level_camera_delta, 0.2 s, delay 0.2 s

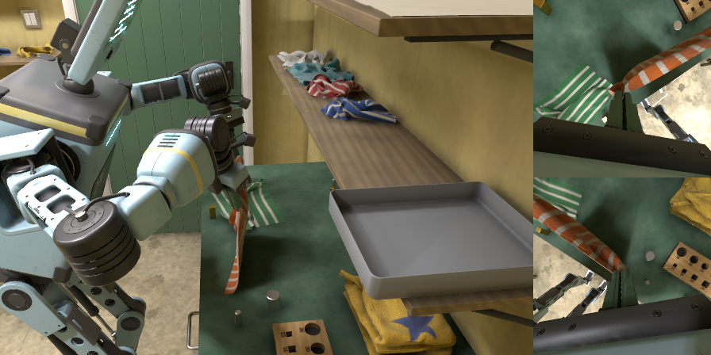R -71 513 843, 23 93 28, 78 0 -63, 2. L -94 516 1119, 27 94 -22, -63 0 -78, 2. Base. Camera 1600, 0 47 88, 100 0 0

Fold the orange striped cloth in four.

R538532503503500497502 L537534503498500496503 B500500500
